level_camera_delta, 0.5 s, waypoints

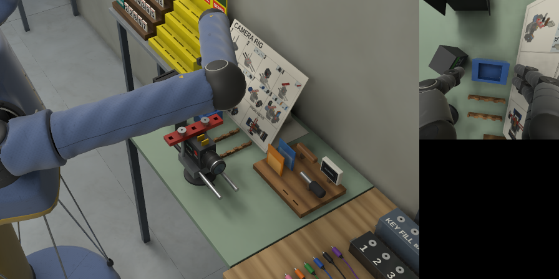R -18 1261 1471, -14 99 8, 83 7 56, 104, tips 0 -64 177, 15 62 178, -15 62 178. Base. Camera 1342, -1 70 71, 100 1 0

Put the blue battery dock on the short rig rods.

R503535499501500499501t500500500i500500500m500500500 B500500500
